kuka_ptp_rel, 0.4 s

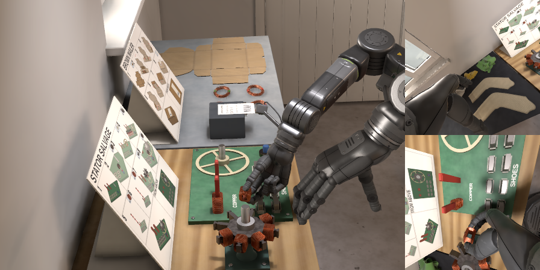R joints 130 49 -123 102 -91 41 2, 641 -186 102, 68 66 -33, -6 -40 -91, 29, tips 15 26 124, 23 70 125, 6 70 125, -10 42 56, -22 41 51. L joints 135 51 -76 91 -93 101 -141, 528 282 360, -1 0 -100, -100 0 1, 96, tips 15 12 123, 21 -106 124, 4 -106 125, -13 -107 122, -28 -104 102. Torso joints 141. Base. Camera 723 1145 939, 1 -89 -45, -100 1 -5

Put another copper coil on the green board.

R: PTP_REL {A1 4.15, A2 -14.43, A3 -1.94, A4 -12.44, A5 1.28, A6 21.25, A7 -12.44}
R: GRIP(14.6)
